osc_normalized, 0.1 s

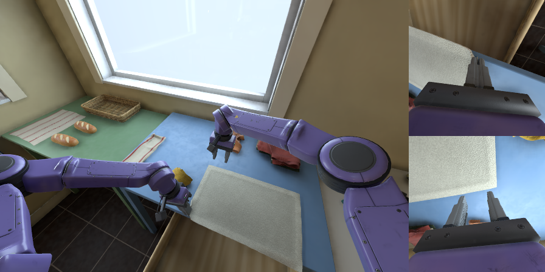R 579 8 942, 0 0 -100, 23 97 0, 43. L 370 116 854, -6 -37 -93, 18 91 -37, 3. Base. Head 9 41. Camera 134 13 1453, 74 11 -66, 15 -99 0

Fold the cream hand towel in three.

[-0.004, -0.017, 0.001, 0.000, 0.000, -0.011, 0.08, -0.007, -0.015, -0.002, 0.001, 0.001, -0.022, 1.00, 0.017, 0.000, 0.010, 0.000, 0.000]
